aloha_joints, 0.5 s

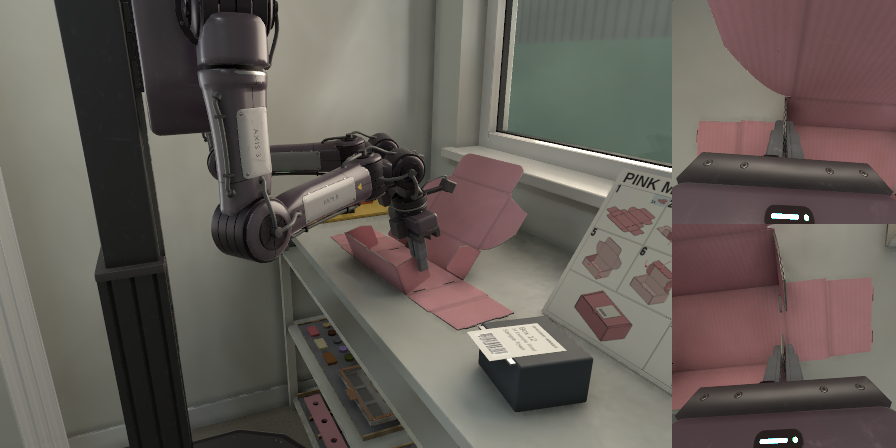R joints -3 6 -31 103 38 -86 -11, 433 -106 64, 21 1 -98, 7 -100 1, 5. L joints 5 6 -24 93 14 -79 15, 519 128 63, 32 4 -95, 8 -100 -2, 3. Torso joints 820. Base. Camera -40 -933 477, 31 89 -32, 94 -34 -3
[0.092, 0.104, -0.420, 1.626, 0.237, -1.381, 0.265, 0.03, -0.057, 0.107, -0.538, 1.806, 0.670, -1.503, -0.196, 0.04, 0.820, 0.000, 0.000, 0.000]

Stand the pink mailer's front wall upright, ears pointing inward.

[-0.059, 0.361, -0.729, 1.760, 0.551, -0.906, 0.360, 0.03, -0.097, 0.046, -0.491, 1.729, 0.655, -1.398, -0.191, 0.04, 0.820, 0.000, 0.000, 0.000]
